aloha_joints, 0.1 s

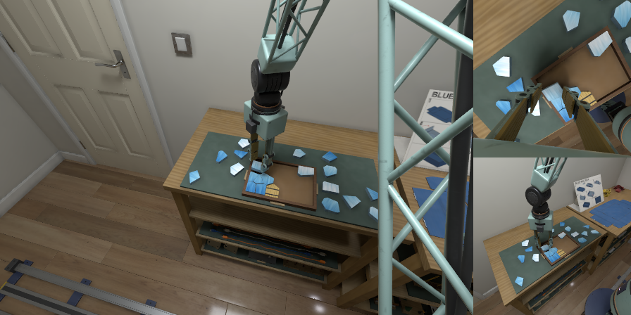R joints -26 32 120 0 28 -112, 606 280 72, 0 0 -100, -67 -74 0, 57. Torso joints 65. Camera 57 230 674, 66 17 -73, 25 -97 0
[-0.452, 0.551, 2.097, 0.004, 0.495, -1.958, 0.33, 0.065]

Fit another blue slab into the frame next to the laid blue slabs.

[-0.452, 0.559, 2.099, 0.004, 0.485, -1.958, 0.29, 0.065]
